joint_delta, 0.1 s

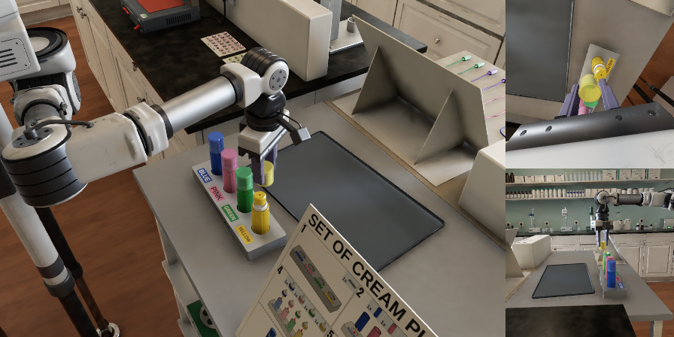R joints 102 104 -83 113 -75 91 -108, 558 -308 1036, 0 0 -100, -86 -50 0, 35. Torso joints 678. Base. Camera 226 -892 1654, 34 66 -67, 87 -49 -3

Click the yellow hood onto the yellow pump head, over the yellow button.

R529493496505492501476491 B500500500
